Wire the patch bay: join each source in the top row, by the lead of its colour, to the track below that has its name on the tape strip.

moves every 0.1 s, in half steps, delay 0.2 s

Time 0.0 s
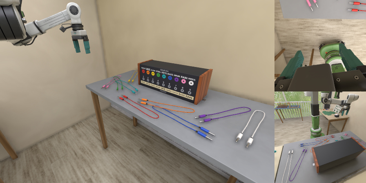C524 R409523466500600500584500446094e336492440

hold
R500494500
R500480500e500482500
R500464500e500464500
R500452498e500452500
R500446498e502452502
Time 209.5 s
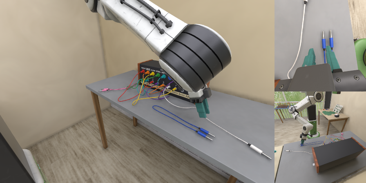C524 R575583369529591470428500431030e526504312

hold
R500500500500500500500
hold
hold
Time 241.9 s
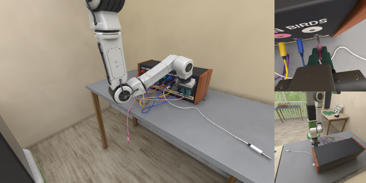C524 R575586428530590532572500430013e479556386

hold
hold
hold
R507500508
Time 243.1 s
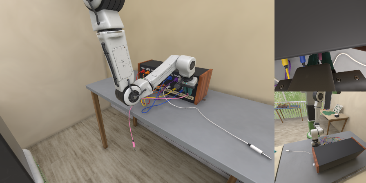C524 R579586432528591530572501430013e489555379

R500498500
R498498498
hold
hold
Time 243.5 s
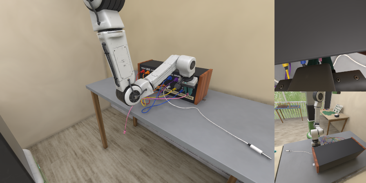C524 R579586432529590531572500431013e488555379

hold
hold
hold
hold
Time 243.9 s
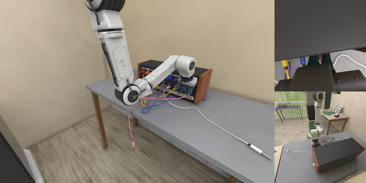C524 R579586432530590532572500430013e487555380

hold
hold
hold
hold
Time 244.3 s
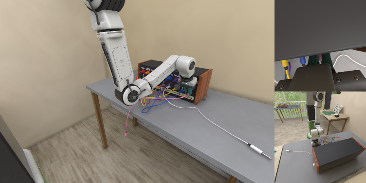C524 R579586432530590532572500430013e487555380

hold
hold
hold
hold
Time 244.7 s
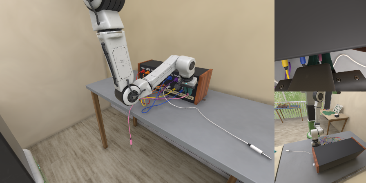C524 R579586432530590532572500430013e487555380

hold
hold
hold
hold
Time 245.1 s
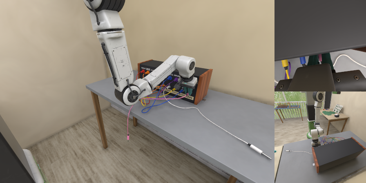C524 R579586432530590532572500430013e487555380

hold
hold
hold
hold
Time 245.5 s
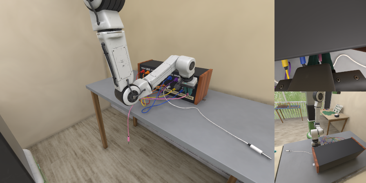C524 R579586432530590532572500430013e487555380

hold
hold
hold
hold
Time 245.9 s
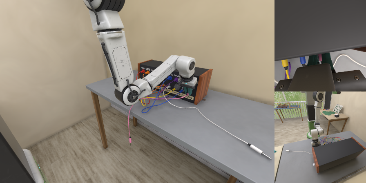C524 R579586432530590532572500430013e487555380

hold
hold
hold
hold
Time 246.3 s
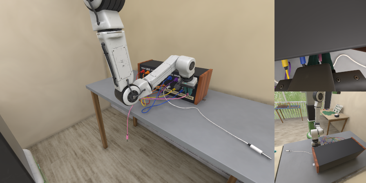C524 R579586432530590532572500430013e487555380

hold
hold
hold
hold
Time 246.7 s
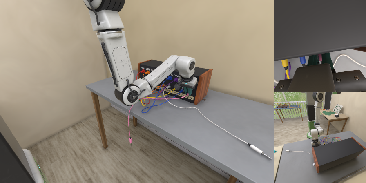C524 R579586432530590532572500430013e487555380

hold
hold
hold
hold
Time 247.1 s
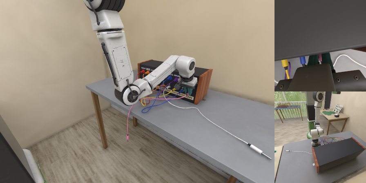C524 R579586432530590532572500430013e487555380

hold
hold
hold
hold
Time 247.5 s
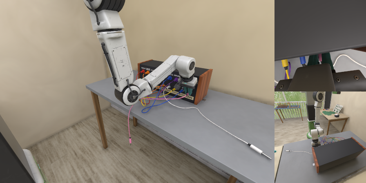C524 R579586432530590532572500430013e487555380

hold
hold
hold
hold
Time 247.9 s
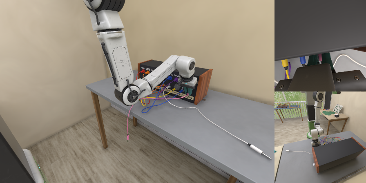C524 R579586432530590532572500430013e487555380

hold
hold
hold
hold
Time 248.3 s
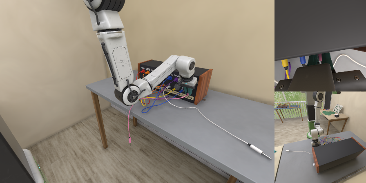C524 R579586432530590532572500430013e487555380

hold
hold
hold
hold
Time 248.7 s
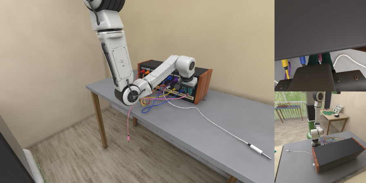C524 R579586432530590532572500430013e487555380

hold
R498496498500500500517
hold
hold
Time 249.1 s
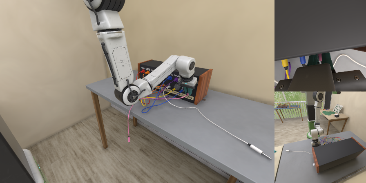C524 R579586432530590532572500430013e487555380

hold
R500500500
hold
hold
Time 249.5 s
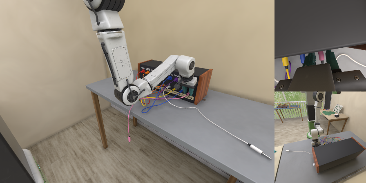C524 R579585432530590532572500430030e487555380

R500492494500502500500
R499482484500504500500
R501470464500514502500
R506464445498528502500
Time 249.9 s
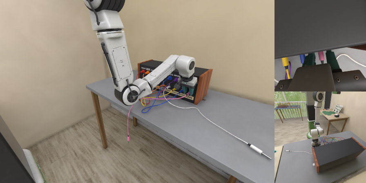C524 R579585432531590532571500430030e487555380

R516462423496542502500
R525468408496554504500
R535478397496562506500e524496474
R539488395496564506500e534494465
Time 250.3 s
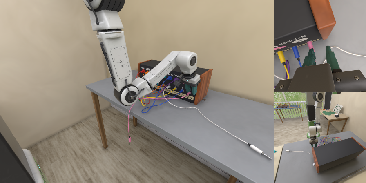C524 R580578421535591525557500418030e486555381

R543496395498564506500
R543500397498564506500
R545504397500564506500
R545506397500564506500
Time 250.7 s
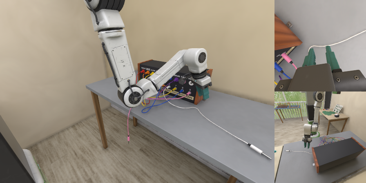C524 R588575399538592506515500401030e492554374

R545508399500564506500
R545510401502564506500e555476458
R545512401502566506500e557472458
R545514399502566506500e558470464
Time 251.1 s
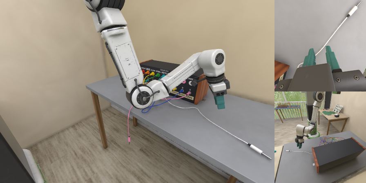C524 R598576378532594489469500405030e502551367

R543518403504564504500e556468470
R541522407504562504500e556466472
R536524417504554504500
R531526432504544502500
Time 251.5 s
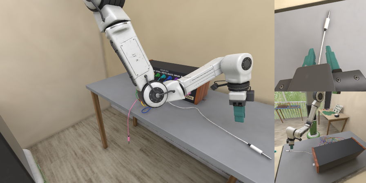C524 R606579359522595480433500426030e514545359

R523522452502528500500
R514516471502516500500
R505510488
hold
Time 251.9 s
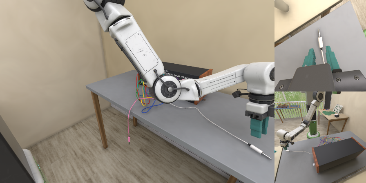C524 R614585342511597476410499457030e524539355

R500500500
R500498500
hold
hold
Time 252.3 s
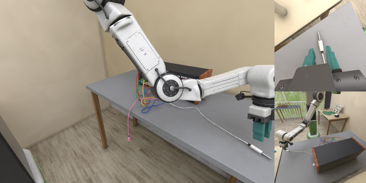C524 R614586340510597477409500459030e524538355

R500512500
R500526498498500500500
R500542498
R500552498
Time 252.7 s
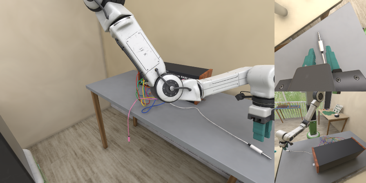C524 R615587340510597477409500459030e524538355

R500552500
R500542500500500498500
R500526498
R498516498
